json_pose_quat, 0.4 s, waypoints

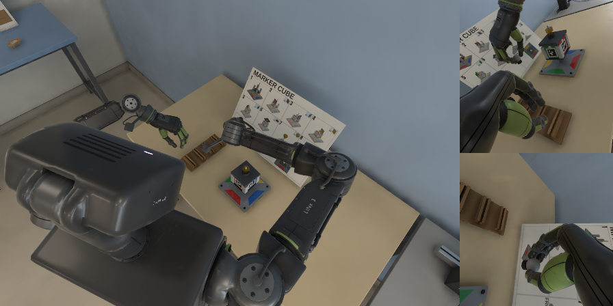R 522 -6 137, 23 -26 -94, 74 67 -1, 16, tips 15 31 124, 24 61 125, 6 63 125, -9 41 58, -21 40 52. L 422 198 130, -13 -26 -96, -35 91 -20, 13, tips 15 -33 124, 23 -61 126, 6 -61 125, -10 -40 66, -21 -39 60. Base. Camera -8 -198 907, 50 21 -84, 37 -93 -1
{"right": {"position": [0.522, -0.006, 0.137], "rotation": [0.159, 0.400, 0.900, -0.074], "gripper": 0.016, "thumb": [0.015, 0.031, 0.124], "index": [0.024, 0.061, 0.125], "middle": [0.006, 0.063, 0.125], "ring": [-0.009, 0.041, 0.058], "little": [-0.021, 0.040, 0.052]}, "left": {"position": [0.422, 0.198, 0.130], "rotation": [0.087, 0.171, -0.974, 0.119], "gripper": 0.013, "thumb": [0.015, -0.033, 0.124], "index": [0.023, -0.061, 0.126], "middle": [0.006, -0.061, 0.125], "ring": [-0.010, -0.040, 0.066], "little": [-0.021, -0.039, 0.060]}, "base": [0.000, 0.000, 0.000]}

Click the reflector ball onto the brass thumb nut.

{"right": {"position": [0.478, -0.035, 0.205], "rotation": [0.164, 0.283, 0.943, -0.053], "gripper": 0.001, "thumb": [0.017, 0.053, 0.116], "index": [0.022, 0.049, 0.121], "middle": [0.006, 0.053, 0.121], "ring": [-0.010, 0.041, 0.057]}, "left": {"index": [0.023, -0.062, 0.126], "ring": [-0.010, -0.040, 0.065]}}
